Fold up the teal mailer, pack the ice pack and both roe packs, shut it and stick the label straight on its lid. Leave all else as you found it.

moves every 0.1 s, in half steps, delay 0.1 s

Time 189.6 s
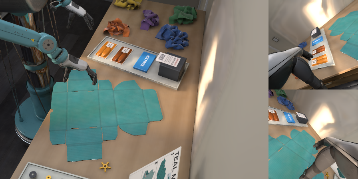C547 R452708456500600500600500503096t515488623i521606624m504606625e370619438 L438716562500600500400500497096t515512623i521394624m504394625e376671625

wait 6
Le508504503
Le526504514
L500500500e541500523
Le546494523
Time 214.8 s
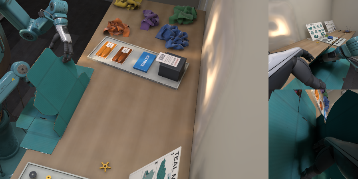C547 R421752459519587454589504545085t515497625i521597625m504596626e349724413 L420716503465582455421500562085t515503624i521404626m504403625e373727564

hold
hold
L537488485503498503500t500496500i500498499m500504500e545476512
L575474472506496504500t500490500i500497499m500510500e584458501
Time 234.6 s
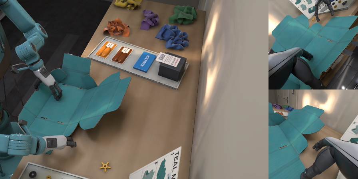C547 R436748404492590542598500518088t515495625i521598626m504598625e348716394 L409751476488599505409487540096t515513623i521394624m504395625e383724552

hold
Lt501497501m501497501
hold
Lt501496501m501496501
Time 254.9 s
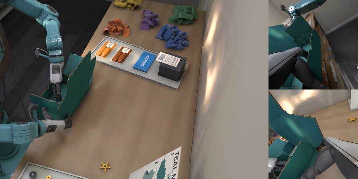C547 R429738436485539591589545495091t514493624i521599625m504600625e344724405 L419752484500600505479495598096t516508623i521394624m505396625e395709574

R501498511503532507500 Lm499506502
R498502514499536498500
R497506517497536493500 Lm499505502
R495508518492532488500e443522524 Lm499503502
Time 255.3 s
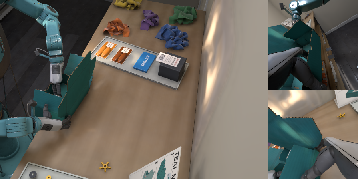C547 R430738437505538593584549476091t512492624i521598625m504599625e338727409 L419752484500600505479495598096t516508623i521394624m504398626e395709574

R493512519486526484500e444516513 L499516507509500505500
R494516520482518484500e454512515 L498516505m500500501
R496518520476512487500 Lm500499501
R495520518471506489500 Lm500498501
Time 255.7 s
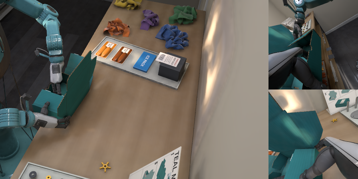C547 R429740440525546585583535457092t517492624i521598625m504598625e327731413 L419752484499600505479495598096t515508623i521394624m504398626e395709574

R496520515470500492500
R498516510478498495500 Lm500497500
Lm500496500
R498512505 Lm500495500
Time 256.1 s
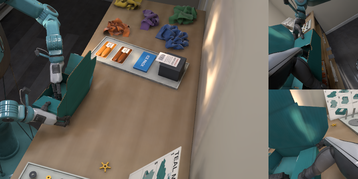C547 R429742441527557578584526452092t520492624i520598625m504599625e326731414 L419752484499600505479495598096t515508623i521394624m504397626e395709574

hold
Lm500494500
hold
Lt500499500m500493500
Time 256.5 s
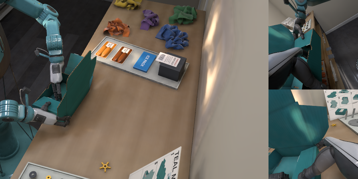C547 R429742441527557578584526452092t520492624i521598625m504599625e325731414 L419752484499600505479495598096t515508623i521394624m504396625e395709574

R499508503
Lm500492500
R500510500492508502500e495500498 Lt501500500
R503510492486522504500e492502502 Lm500491500
R503510488483532506500e493504508
R504508485482536504500e496502506 Lm500491500
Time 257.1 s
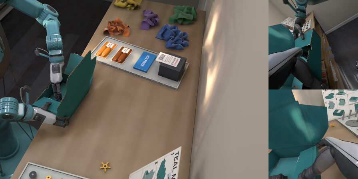C547 R429743441531560573580525445093t520490623i521598625m504598625e325731414 L419752485499600505479495598096t516507623i521394624m504396625e395709574

R505506487480534505500e503500505 Lt499504501m500491500
R503506488480532505500t496506501i501499500m500499500e508500507 Lt499505501m500490500
R498506492485528505500t497507501e507502510
R495504498488520503500t497514503i500495501m500497501e503502507
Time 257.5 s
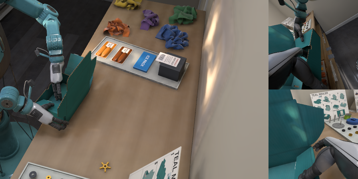C547 R430744438545570556563520425093t518490623i521598625m504597625e325732416 L419752485499600505479495598096t516511623i521394624m504391625e395709574

R492504502488514503500t498522502i499489501m500493500e503500505 Lm500498500
R490504502488512503500t498530502i499483501m501490500e502500504 Lm500501500
R488504503491510504500t499527500i500485500m501491499e503500503 Lm500502500
R491504504491510504500t499526498i500486500m500492500e504500500 Lm500504501
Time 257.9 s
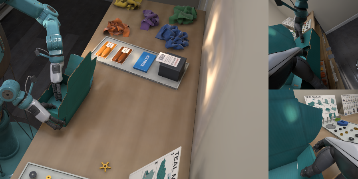C547 R428744438549575544551516415062t518510626i520585627m504589625e326732417 L419752484499600505479495598096t516512623i521394624m504386624e395709574

R491504504491512504500i500489500e505500502 Lm500506501
R491502504492512502500t499515496i500485497m500489499e506500504 Lm500507502
R490502507492514502500t499502499i500495499m500497499e507498501 Lm500508502
R491502509492516502500t500500501i500496500m500497500e512496497 Lt499499500m501509502
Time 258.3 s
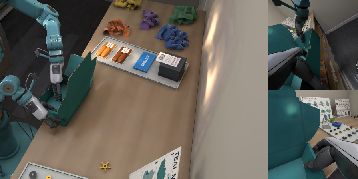C547 R426744438551578536544512411039t518526625i520578627m504581625e327732418 L419753484499600505479495598096t516512623i521394624m504387624e395709574

R491504509492516502500t499498502i500499501e515496495 Lt499500500m501510503
R491506509491516500500t499500501i500497500e518498496 Lt500502499m501510503
R491508509491518500500t498500500i500499499e516500506 Lt499502499m501511503
R492506510491518500500t498504500i500495499m500496500 Lt498501499m501512503
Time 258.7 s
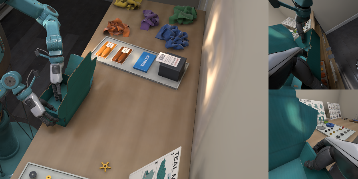C547 R424745440555580523531506405038t520525626i520576626m504579625e331731418 L419752484499600505479495598096t516513623i521394624m504389624e395710573

R492506510492518502500t498499500i500501500m500502500 Lm501513503
R493508510492518502500t497503500i500495500m500497500 Lt498500500
R493510510487520501500t497500500i500498500m500499500 Lm501514503
R493512510483522501500t497504500i500494500m500494500 Lt499499501m501515503
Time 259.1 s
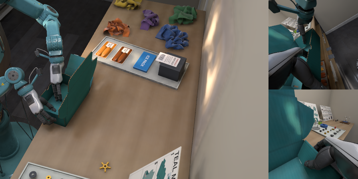C547 R422746441557581512519501402037t520525626i520576626m504578625e332732422 L419752484499600505479495598096t515513622i521394624m504389624e395710573

R493516510478524501500t497503500 Lt500497501m501516503
R494518507477526502500t497506499i500492499m500494500 Lt500496501m501516503
R497514503483522501500t497506499i500492499 Lt501495501m501516502
R498508501491512500500t497508499i500490498m500495500 Lm501516502
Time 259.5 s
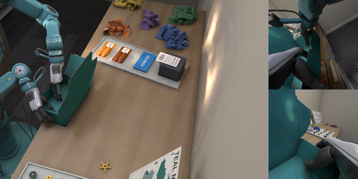C547 R420749442557582490502486401030t519527626i520572626m504572625e336732431 L419752484500600505479495598096t515511623i521394624m504391625e395710573

R499504498497506499500t498507500 Lm501516502
R499504498500506500500t498509499i500489498m500495500 Lt500499501
Rt499509499i500489498m500497500 Lt500499501m500515503
R499504498500504500500t499512498i500487498m500495500
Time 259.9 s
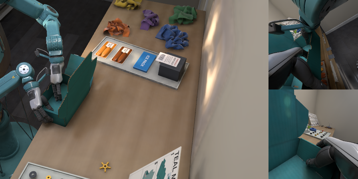C547 R420750441556581482494483402020t517532626i521568626m504567625e337731434 L419752484499600505479495598096t515509624i521394624m505394625e395710573

R500504496504504498500t499512498i500486497m500497500
R500502496509502500500t499514497i499483496m500495500 Lt500499500m500513502
R502500495514500502500t500515497i499483496
R503496492521496502500t500518496i499480495m500495500e496500486 Lt500500499
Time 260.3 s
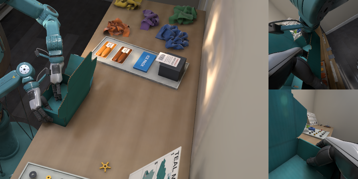C547 R420750441556581484491487401013t516535627i521564626m504561625e336731434 L419752484500600505479495598096t516508624i521394624m504395626e395710574

R503494492525494502500t501520495i499480495 Lt499501499m500512502
R505492491525494502500t502521494i499480494 Lt499502499
R505494496519496502500t503524493i498481493 Lm500510502
Rt504525492i498482492m500498499 Lt499500500
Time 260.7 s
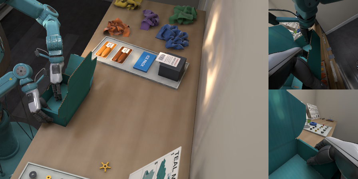C547 R420749440555584500494503400010t515534627i522560627m504558625e335732432 L419752484499600505479495598096t516509623i521394624m504396626e395709573

Rt504526491i498481492 Lm501509502
R499496498t503525492i500484494m500500499
R499496498t502527491i501486495m500497498 Lm501508502
Rt504535487i501482493m500494497
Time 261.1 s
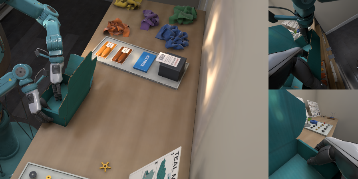C547 R420749440555584501495505400009t514535627i519560626m504558625e335732432 L419752484499600505479495598096t515509623i521394624m504396626e395709573

Rt505542482i500477490m501491496 Lt500499499m500507501
Ri499476489
Lt500499500m500507501
Rm500492496 Lm501507502
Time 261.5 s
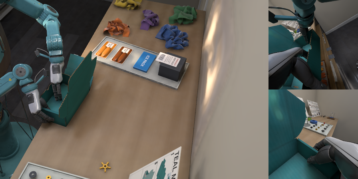C547 R420749440554584501494505400005t516539626i524560626m505557624e335732432 L419752484499600505479495598096t516508623i521394624m504395625e395709573

Lm501506502
hold
hold
Lm500506502
hold
hold
hold
Lm500505502
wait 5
Lm500504501
hold
hold
hold
Rt505538483i498475489 Lm500504502
hold
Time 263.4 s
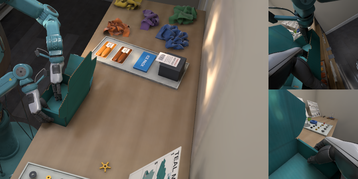C547 R420749440554584500494504400005t515539626i522560626m504557624e335732432 L419752484499600505479495598096t516507623i521394624m504394625e395709574

hold
hold
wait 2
Rt504529489i503480492m500493497
Rt501510497i501494498m500498499
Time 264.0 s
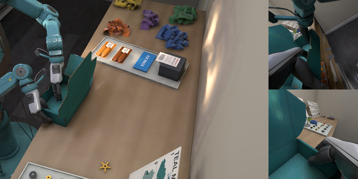C547 R420749439554584500494504400005t514539626i517560626m504558624e335732432 L419752484499600505479495598096t516507623i521394624m505393625e395709574

Rt500499500i499500500m500501500 Lm499504502
Ri499501500
R498498501t500500499i499501500m500502500
Rt500501499i499502500m500502500
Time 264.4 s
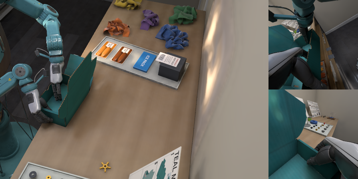C547 R420748439555584501495505400012t514534627i517563626m504560625e335732432 L419752484499600505479495598096t516507623i521394624m504393625e395709574

Rt500501498i499502499m500502500
R499502498 Lm499505501
Rt499499497i500502499m500502500
Rt500497497i502500500
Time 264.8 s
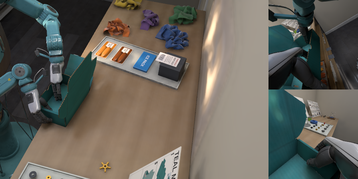C547 R420748440555584502495505400015t515533626i516564625m504562625e335732432 L419752484499600505479495598096t516507623i521394624m504393625e395709574

R500498500500498500500t500496496i502501500m500503500
R498494501500496500500t500498497i503499500m500501500
R498490501500494500500t499498498i503500500m500501500
R499484498500490500500t499500500
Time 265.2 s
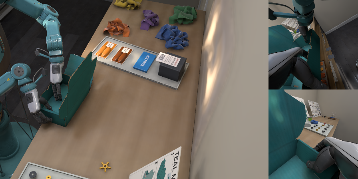C547 R420747440555584503497505400022t515528622i519565625m504564625e335732431 L419752484499600505480495598096t516507623i521394624m504393625e395709574

R499478498498488501500t499499501i502502500m500503500
R500472500499482503500t500499501i501498499m501500500
R502466499497476503500t500502500i500496499m500499500 Lm500505502
R504460498494472505500t500502500i500497499m500499500e515494466
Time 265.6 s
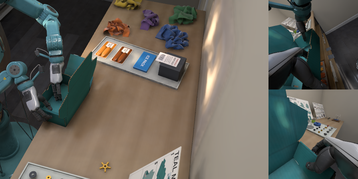C547 R419742440553584508508504400027t515524623i521566625m504566625e334732429 L419752484499600505479495598096t516508623i521394624m504393625e395709574

R504456498493470508500t500500501i500502500m500504500
R508460494493468510500t500497501i500506500m500507500
R511468486492468512500t500498501
R517484475492470517500t500496500i500506500m500506500
